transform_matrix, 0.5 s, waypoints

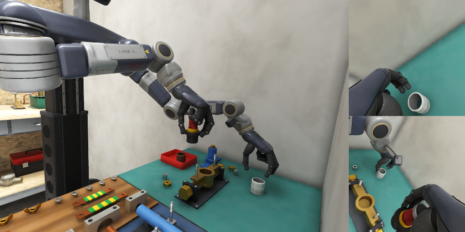R 529 41 224, 0 0 -100, 94 35 0, 41, tips 14 16 124, 24 72 125, 6 73 125, -10 43 56, -22 42 51. L 695 239 74, -1 -1 -100, -100 7 1, 53, tips 15 -13 124, 24 -80 125, 6 -80 125, -10 -40 65, -21 -39 60. Base. Camera 757 -442 353, -52 84 -16, 84 53 5
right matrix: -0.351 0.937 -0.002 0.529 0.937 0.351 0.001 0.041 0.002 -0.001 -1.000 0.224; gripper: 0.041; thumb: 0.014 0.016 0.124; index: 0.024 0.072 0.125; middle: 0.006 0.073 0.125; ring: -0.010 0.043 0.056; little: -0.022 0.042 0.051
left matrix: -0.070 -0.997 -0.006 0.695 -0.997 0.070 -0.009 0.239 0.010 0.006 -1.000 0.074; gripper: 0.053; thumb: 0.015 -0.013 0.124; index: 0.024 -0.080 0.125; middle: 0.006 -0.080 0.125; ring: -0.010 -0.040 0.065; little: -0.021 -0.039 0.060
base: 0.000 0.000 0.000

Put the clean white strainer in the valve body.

right matrix: -0.351 0.936 -0.002 0.529 0.936 0.351 0.002 0.041 0.002 -0.001 -1.000 0.225; gripper: 0.027; thumb: 0.016 0.038 0.120; index: 0.023 0.062 0.123; middle: 0.006 0.063 0.122; ring: -0.011 0.043 0.056
left matrix: -0.036 -0.999 0.001 0.703 -0.999 0.036 -0.001 0.240 0.001 -0.001 -1.000 0.063; index: 0.024 -0.081 0.125
